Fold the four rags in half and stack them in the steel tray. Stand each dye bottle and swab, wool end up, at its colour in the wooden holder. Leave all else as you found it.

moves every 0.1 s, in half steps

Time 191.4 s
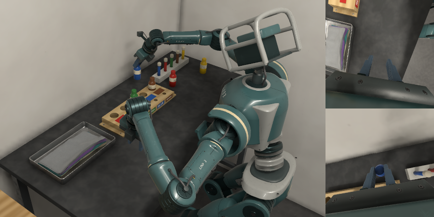C536 R482722653456584531558500581023e580682646 L490717496496596526581518445038e522696421

R499500443
R502500443
R505500444
R509502448
R514502457
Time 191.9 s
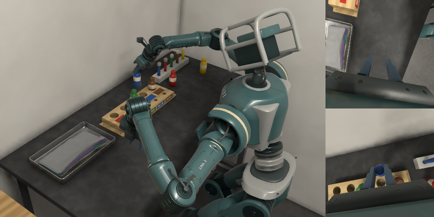C536 R483723637456584531558500581023e578680644 L490717496496596526581518445038e522696421

R517502465
R518504472
R518506477
R519510482
R517512483e509496505
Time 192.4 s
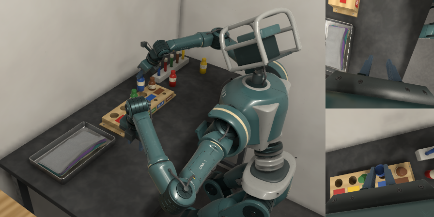C536 R487724630456584531558500581023e579680645 L490717496496596526581518445038e522696421

R514514486
R511510488
R508506494
hold
R500500500
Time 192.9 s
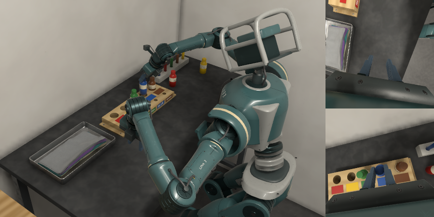C536 R490727627456584531558500581023e580680646 L490717496496596526581518445038e522696421

hold
hold
R500502500501500502500
R500506500
R501508502
R500508500
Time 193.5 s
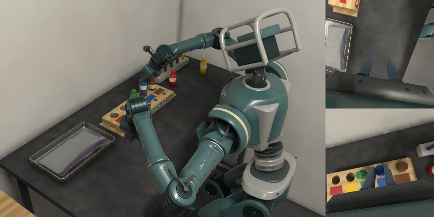C536 R490728627456584532558500581023e580680646 L490717496496596526581518445038e522696421

R500506500
R500506500
R500506500
R500506500
hold
